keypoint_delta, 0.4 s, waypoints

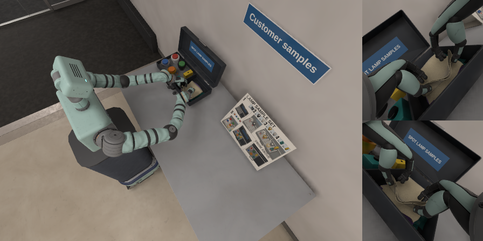R 50 1137 780, 3 95 31, 65 -25 71, 17, tips 12 24 104, 18 54 105, 3 54 105. L 4 1142 849, 30 95 -8, -90 26 -35, 15, tips 13 -26 104, 17 -54 105, 4 -53 105. Base. Camera 1207, -1 90 44, 100 2 0

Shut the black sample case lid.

R502491501479502484494503499t500495500i500505500m500505500 L502490501475503487499503496t500506500i500494500m500493500 B500500500
